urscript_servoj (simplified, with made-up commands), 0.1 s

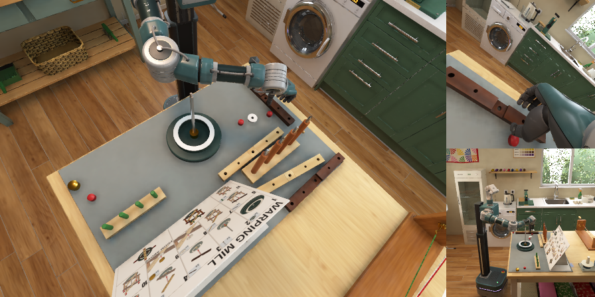R joints 77 9 -86 74 104 -61 -47, 504 177 55, -1 0 -100, -26 96 0, 40, tips 15 19 124, 21 74 126, 4 74 125, -12 75 122, -28 77 109. Torso joints 718. Base. Camera 882 -275 726, -35 24 -91, 40 91 9
servoj([1.3464, 0.1612, -1.5017, 1.2997, 1.8108, -1.0713, -0.8280])
rq_move(149)
set_thumb([0.015, 0.019, 0.124])
set_index([0.021, 0.074, 0.126])
set_middle([0.004, 0.074, 0.125])
set_ring([-0.012, 0.075, 0.122])
set_little([-0.028, 0.077, 0.109])
set_torso([0.718])
set_base([0.000, 0.000, 0.0000])

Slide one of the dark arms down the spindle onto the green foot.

servoj([1.3259, 0.1647, -1.5061, 1.3022, 1.7952, -1.0556, -0.8473])
rq_move(150)
set_thumb([0.015, 0.020, 0.124])
set_ring([-0.012, 0.074, 0.122])
set_little([-0.028, 0.076, 0.109])
